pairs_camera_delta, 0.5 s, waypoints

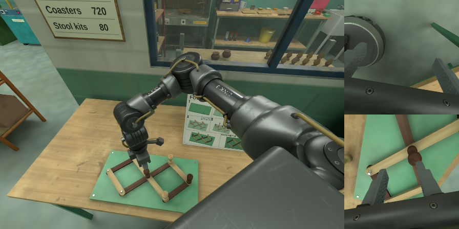R -128 210 659, 0 69 73, 45 65 -61, 47. L -530 472 384, 0 69 72, -63 -56 54, 110. Base. Camera 767, 0 -69 -72

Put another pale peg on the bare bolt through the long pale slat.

R: position x=-46 y=-81 z=+71 rotation rx=-0.3 ry=-27.3 rz=-29.1 | L: position x=+0 y=-1 z=+0 | base forward=+0 left=+0 turn_left=+0.0
